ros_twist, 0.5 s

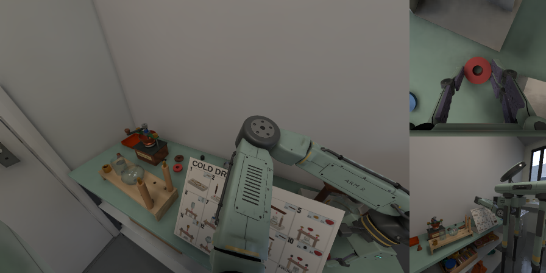R 529 -231 816, -13 30 -94, 92 40 0, 48. Base. Camera 235 39 1346, 73 36 -57, 44 -90 0

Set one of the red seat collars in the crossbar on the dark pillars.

twist: {linear: {x: 0.000, y: 0.000, z: 0.055}, angular: {x: 0.00, y: 0.00, z: 0.00}}
gripper: {position: 0.036}
cmd_vel: {linear: {x: 0.000, y: 0.000}, angular: {z: 0.000}}
